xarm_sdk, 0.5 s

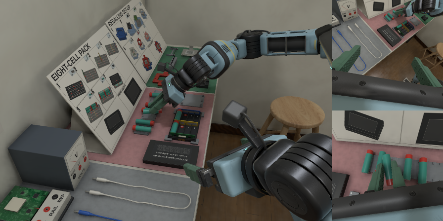R 697 -67 59, 69 19 -70, 32 -95 6, 17. L 460 350 272, 45 -67 -59, -79 -61 9, 110. Base. Camera 468 725 634, 18 -79 -58, -98 -21 -2
right.set_servo_cartesian([697.4, -67.2, 59.1, 175.1, -45.0, 22.2])
right.set_gripper_position(131)
left.set_servo_cartesian([459.7, 349.6, 272.1, 171.4, -53.1, -45.1])
left.set_gripper_position(850)
base.move(0.0, 0.0, 0.0)

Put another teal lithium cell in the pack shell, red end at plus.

right.set_servo_cartesian([664.5, -55.8, 60.6, 169.6, -45.9, 47.4])
right.set_gripper_position(0)
left.set_servo_cartesian([459.6, 349.6, 272.1, 171.4, -53.1, -45.1])
